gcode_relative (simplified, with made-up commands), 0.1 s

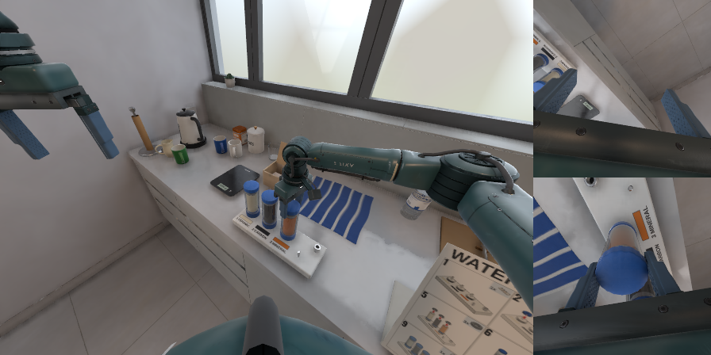R 498 -84 173, 0 -1 -100, -64 76 -1, 56. L 380 316 454, 0 0 -100, 0 100 0, 110. Base. Camera 116 -1 600, 79 -1 -62, -1 -100 0

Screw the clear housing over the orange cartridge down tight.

T1 G91 G1 X0.0 Y0.0 Z0.0 A0.0 B0.0 C-1.5 S45.7
